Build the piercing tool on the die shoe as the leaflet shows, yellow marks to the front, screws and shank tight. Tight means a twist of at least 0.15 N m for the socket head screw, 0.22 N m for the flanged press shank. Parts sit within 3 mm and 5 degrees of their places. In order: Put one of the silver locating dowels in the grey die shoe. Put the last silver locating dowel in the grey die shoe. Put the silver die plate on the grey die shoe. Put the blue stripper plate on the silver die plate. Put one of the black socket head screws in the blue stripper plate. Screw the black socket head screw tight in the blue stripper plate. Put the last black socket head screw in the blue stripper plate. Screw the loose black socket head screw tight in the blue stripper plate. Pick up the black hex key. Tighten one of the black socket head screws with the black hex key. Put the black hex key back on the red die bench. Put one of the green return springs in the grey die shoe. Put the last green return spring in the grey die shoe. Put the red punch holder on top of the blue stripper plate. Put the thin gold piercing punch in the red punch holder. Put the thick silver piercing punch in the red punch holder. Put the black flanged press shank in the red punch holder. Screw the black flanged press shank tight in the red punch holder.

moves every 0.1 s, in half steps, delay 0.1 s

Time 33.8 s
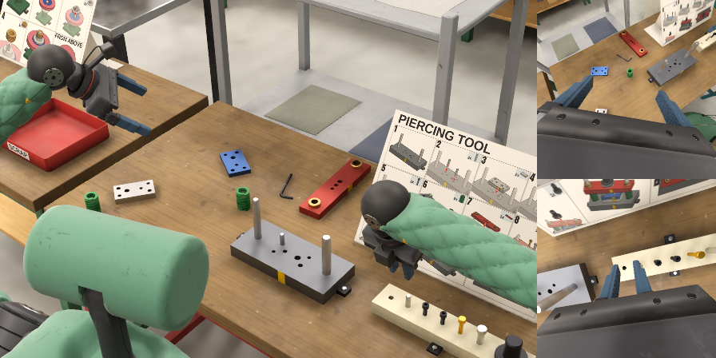C536 R554759529521595524575500434024e628713424 L427706601571565527516523404110e294743544

R505528489498502500500
R500516496
hold
hold
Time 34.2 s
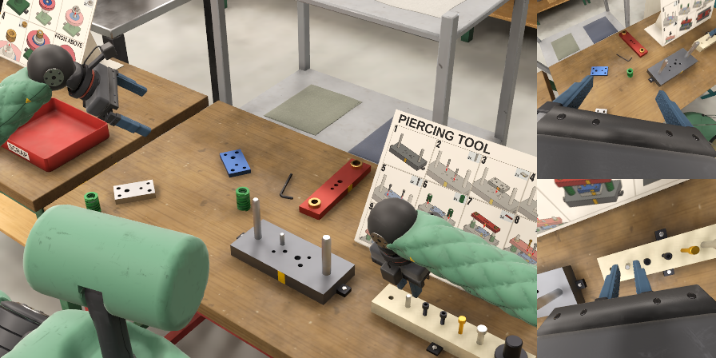C536 R556765525522595523573500432024e630716420 L427707602571565527516523404110e294743544

hold
hold
hold
R500510498
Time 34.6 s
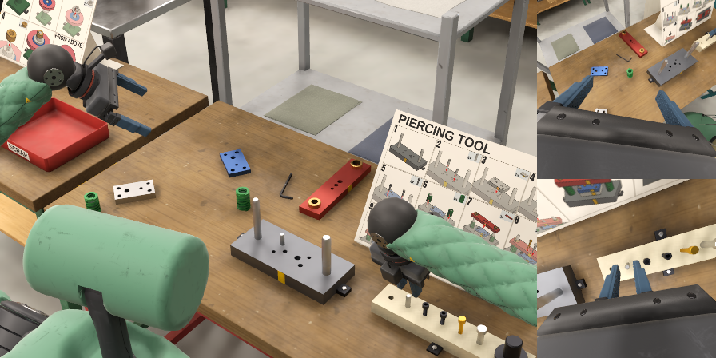C536 R556764525522595523573500432024e630716420 L427706601571565527516523404110e294743544

R500522498
R500528498
R500524498
R500520496
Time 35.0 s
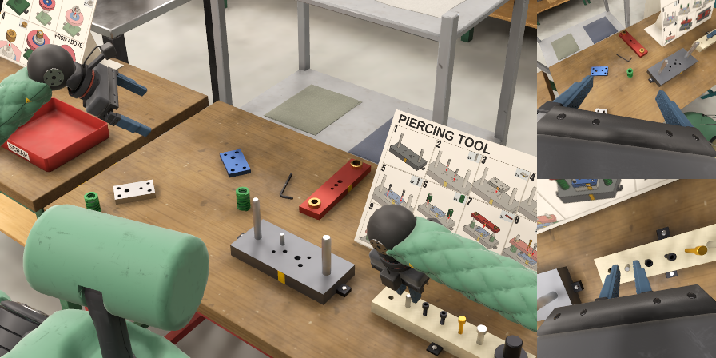C536 R556769525522595523573500432024e630718420 L427706601571565527516523404110e294743544

R500512496
R500504498
hold
hold
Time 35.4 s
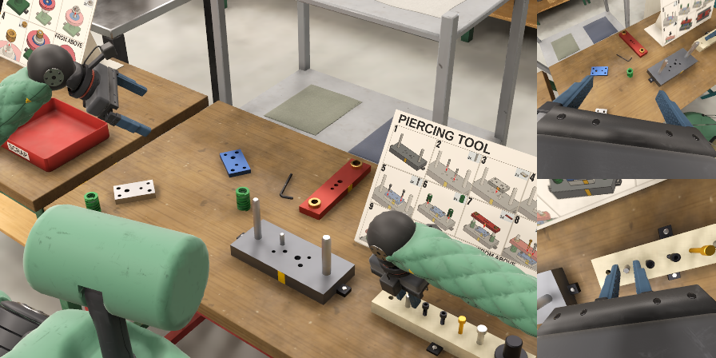C536 R556772525522595523573500432024e630719420 L427706601571565527516523404110e294743544

hold
R500498496502500500476
hold
hold
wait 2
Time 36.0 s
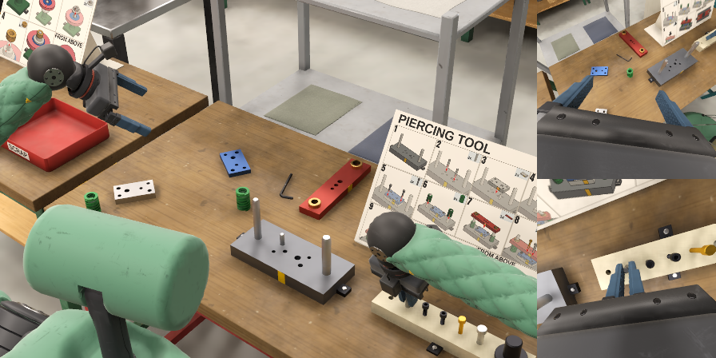C536 R556772525522595524573500432009e630720420 L427706601571565527516523404110e294743544

hold
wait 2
R500472498
R494446499e494476515
R461440507e486468547
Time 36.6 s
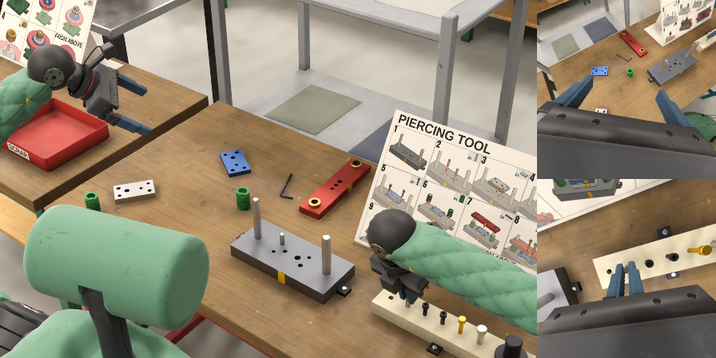C536 R556768525522595524573500432009e630719420 L427706601571565527516523404110e294743544

R425450517e476470582
R402464524e467476605
R396476527500498500500e460480610
R394484529
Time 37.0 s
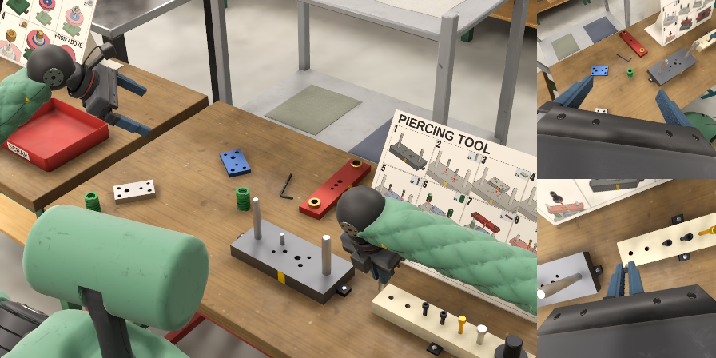C536 R540760530522595524573500432009e626712433 L427707602571565527516523404110e294743544

R395488531
R395494537
R398498544500498500500
R407504553e432500607
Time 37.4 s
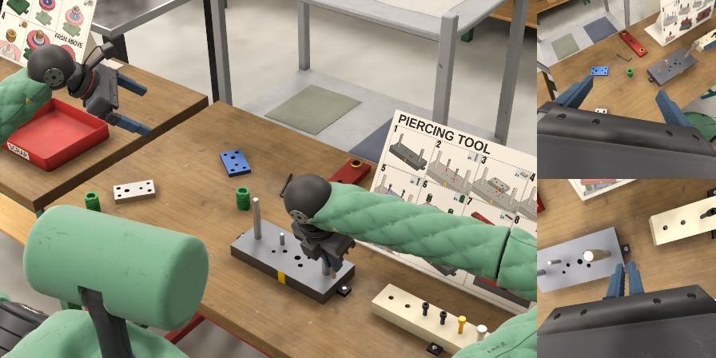C536 R518758538522595524574500432009e615709457 L427706601571565527516523404110e294743545

R420510561e434502595
R449516566e449510570
R482522562
R503524545
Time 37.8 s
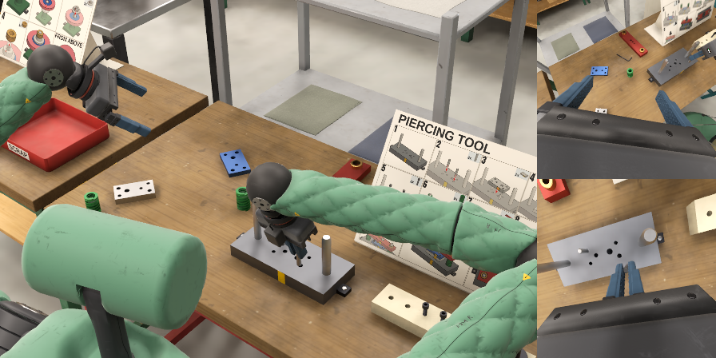C536 R504761551522595523574499433009e602709476 L427707602571565527516523404110e295743545

R509522523
R509512507
hold
hold
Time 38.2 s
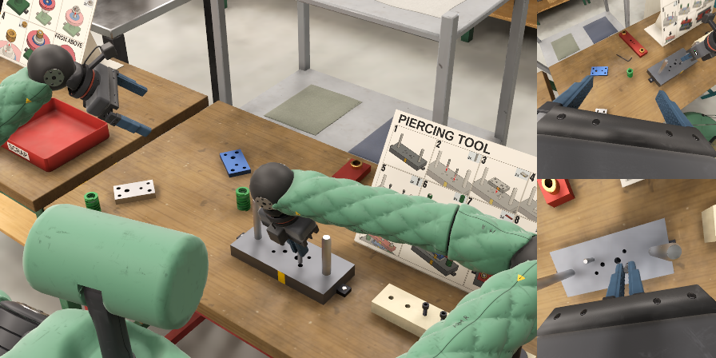C536 R505765556522595524574500433009e601712478 L427706601571565527516523404110e294743545

hold
hold
hold
R500502498
R500506498
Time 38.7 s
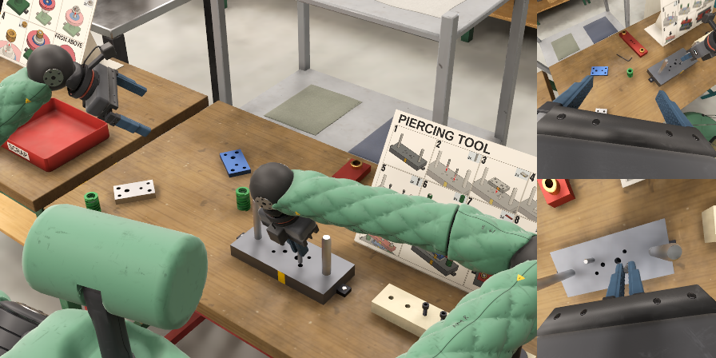C536 R505765556522595524574500433009e601712478 L427707601571565527516523404110e294743545

R500506496
R500506496
R500506496
R500508498
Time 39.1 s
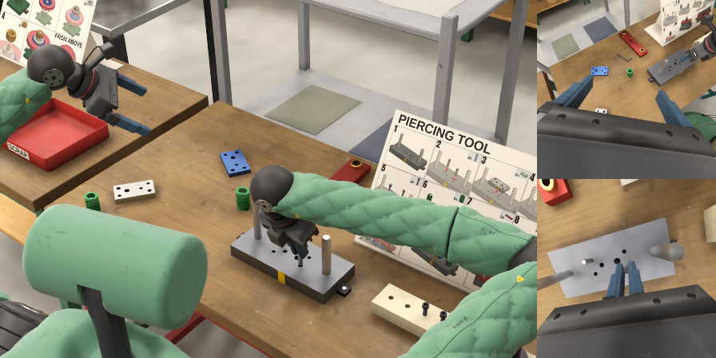C536 R505767556522595524574500433009e601713478 L427707601571565527516523404110e294743545

hold
hold
hold
R502506498
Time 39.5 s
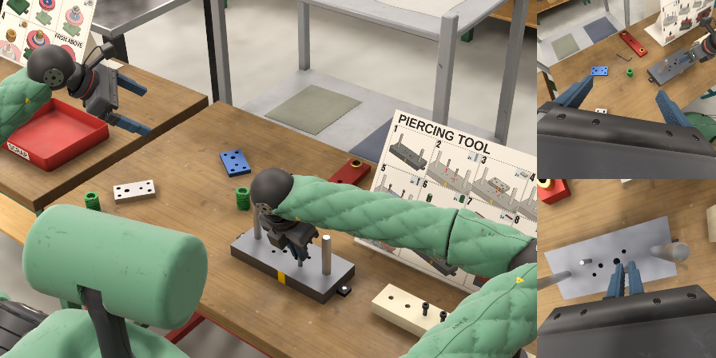C536 R505769556522595524574500433009e601714478 L427707601571565527516523404110e294743545

R502514498
R500514498
R500510498
hold
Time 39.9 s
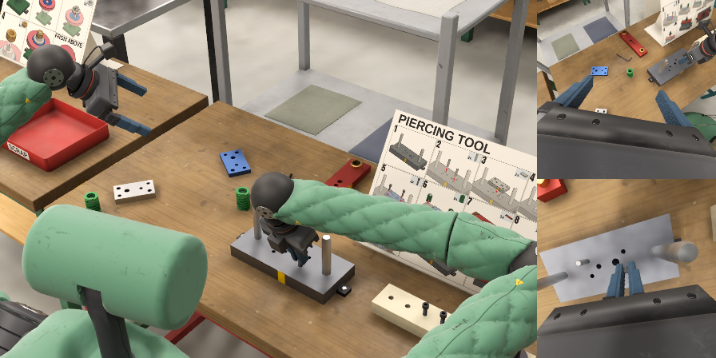C536 R505771556522595524574500433009e601716478 L427707601571565527516523404110e294743545

hold
Le500496500
Le487472490
Le480454483
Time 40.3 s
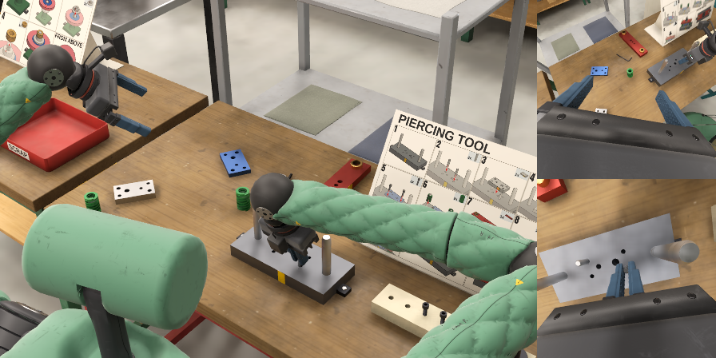C536 R505771556522595524574500433009e601716478 L427707601571565527516523404110e294742544

Le478452481
Le482458484
Le487468488
Le493476493
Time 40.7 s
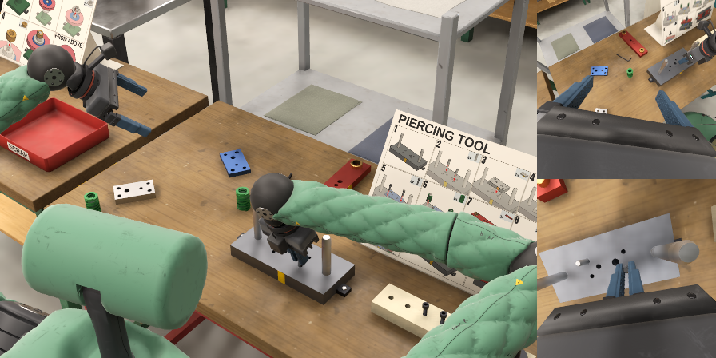C536 R505771556522594524574500433009e601716478 L427707601571565527516523404110e288731539

Le496484498
Le498488500
hold
Le501498504
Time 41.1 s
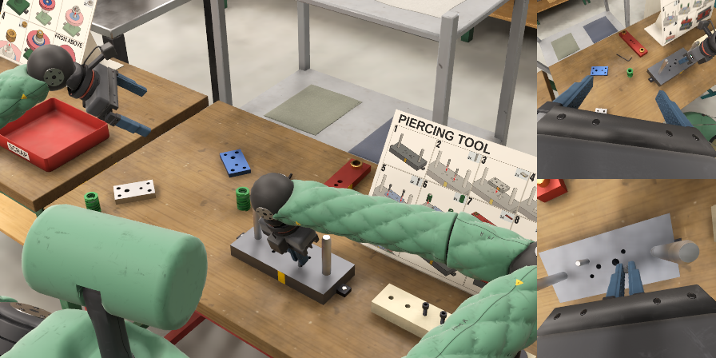C536 R505771556522595524574500433009e601716478 L427706601571565527516523404110e286725537

Le502496502
hold
Re496506503 Le503500504
hold
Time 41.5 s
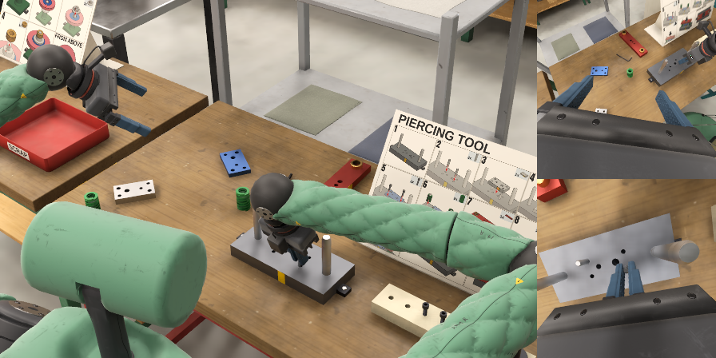C536 R505771556522594524574500433009e601715478 L427707601571565527516523404110e285722535

hold
hold
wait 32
R502502498500500500514 L488510515500508504500
L476524533497518512500
